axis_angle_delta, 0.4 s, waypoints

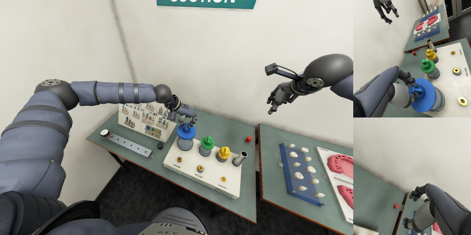R 561 -299 1151, 0 0 -100, 94 -34 0, 52, tips 15 13 124, 24 80 126, 7 80 125, -10 40 66, -21 39 60. L 510 36 1013, 0 0 -100, -38 92 0, 12, tips 15 -33 124, 24 -59 125, 6 -61 125, -10 -42 60, -21 -41 55. Base. Camera 129 15 1472, 67 13 -73, 19 -98 0

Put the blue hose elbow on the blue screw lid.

right position: 0.0 0.0 0.0; gripper: 5.2; thumb: 0.0 0.1 0.1; index: 0.0 0.0 0.0; middle: 0.0 0.0 0.0; ring: 0.0 0.0 0.0; little: 0.0 0.0 0.0
left position: 0.0 0.0 0.0; gripper: 2.0; thumb: 0.0 0.4 0.0; index: 0.0 -0.5 0.0; middle: 0.0 -0.5 0.0; ring: 0.0 0.0 0.1; little: 0.0 0.1 0.1
base: 0.0 0.0 0.0
